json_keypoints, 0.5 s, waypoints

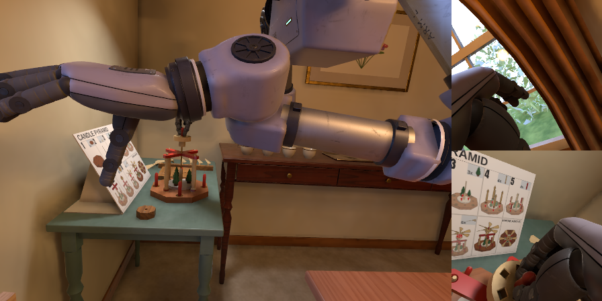R 349 -420 262, 7 2 -100, 74 -67 4, 6, tips 15 34 124, 21 56 126, 5 54 125, -12 43 56, -28 40 51. L 388 333 342, 61 -1 -79, -77 -26 -58, 96, tips 15 12 123, 26 -105 124, 5 -106 125, -16 -106 122, -40 -102 103. Base. Camera 225 601 406, -6 -98 -20, -100 4 7
{"right": {"points": [340.7, -421.9, 381.5, 339.6, -411.0, 261.3, 358.6, -428.2, 262.3], "thumb": [14.8, 34.2, 124.2], "index": [21.2, 55.6, 125.7], "middle": [5.0, 54.1, 124.8], "ring": [-11.8, 42.7, 55.8], "little": [-27.7, 40.0, 50.9]}, "left": {"points": [315.4, 334.8, 437.1, 343.9, 318.2, 308.0, 433.0, 348.4, 375.8], "thumb": [15.0, 12.0, 123.1], "index": [25.9, -105.4, 124.4], "middle": [5.0, -106.2, 125.3], "ring": [-16.1, -106.3, 121.7], "little": [-39.7, -102.0, 103.2]}, "base": [0.0, 0.0, 0.000]}

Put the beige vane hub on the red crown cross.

{"right": {"points": [340.4, -421.9, 380.6, 338.0, -409.7, 260.3, 359.5, -429.2, 261.4], "thumb": [15.1, 32.2, 124.1], "index": [21.3, 57.7, 126.0], "middle": [5.0, 56.1, 125.0], "ring": [-11.5, 41.8, 56.3], "little": [-27.5, 40.0, 50.9]}, "left": {"points": [315.6, 334.6, 437.0, 344.1, 318.0, 307.9, 433.2, 348.2, 375.7]}}
